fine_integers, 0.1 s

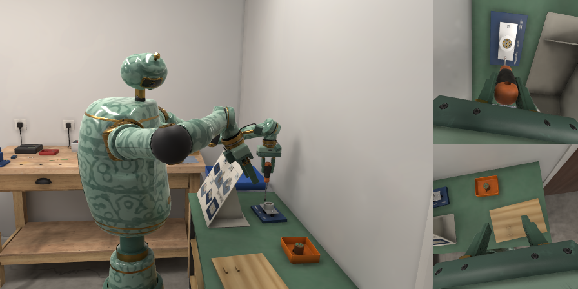R 439 -200 354, 46 12 -88, 25 -97 0, 59. L 567 361 213, -1 1 -100, -99 -11 1, 32. Base. Camera 343 -1260 686, -2 98 -21, 100 2 4
43864,-20012,35352,-29649,-3782,-7538,5856,56669,36131,21273,-23366,20921,217,3238,0,0,0

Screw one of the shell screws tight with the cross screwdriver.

43827,-20023,35346,-29648,-3782,-7540,5856,56798,36212,21008,-23361,20920,206,5,2,-2,-1
